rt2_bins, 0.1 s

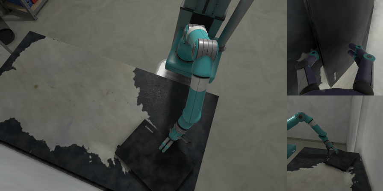R 618 54 38, 59 -23 -78, 73 -28 63, 64, tips 0 -41 122, 10 38 123, -10 38 122. Camera 768 -6 979, -35 -14 -93, -37 93 0

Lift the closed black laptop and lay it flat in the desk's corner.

0 127 128 128 130 130 128 100 128 129 128 128 128 128 128 128 128
